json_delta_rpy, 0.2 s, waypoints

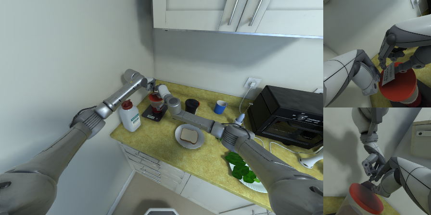R 819 36 209, 72 32 -61, 56 25 79, 7, tips 16 34 134, 17 66 135, 7 47 80, -11 43 71. L 859 67 198, 20 -16 -97, -76 60 -26, 0, tips 22 -47 87, 19 -49 134, 6 -47 81, -11 -43 72. Base. Head 0 41. Camera 143 1 656, 75 0 -66, 0 -100 0

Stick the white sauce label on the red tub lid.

{"right": {"position": {"x": -2.5, "y": -0.8, "z": -8.5}, "rotation": {"roll": 0.1, "pitch": 0.0, "yaw": 0.0}, "thumb": {"thumb_x": -0.1, "thumb_y": 0.0, "thumb_z": 0.0}, "index": {"index_x": -0.1, "index_y": 0.0, "index_z": 0.0}, "middle": {"middle_x": 0.0, "middle_y": 0.0, "middle_z": 0.1}, "ring": {"ring_x": 0.0, "ring_y": 0.5, "ring_z": -0.3}}, "left": {"position": {"x": -3.3, "y": -5.9, "z": -4.2}, "thumb": {"thumb_x": 0.5, "thumb_y": -0.8, "thumb_z": -0.4}, "index": {"index_x": -0.1, "index_y": -1.9, "index_z": 0.9}, "middle": {"middle_x": 0.0, "middle_y": 0.6, "middle_z": 0.3}, "ring": {"ring_x": -0.3, "ring_y": 0.3, "ring_z": -0.4}}}
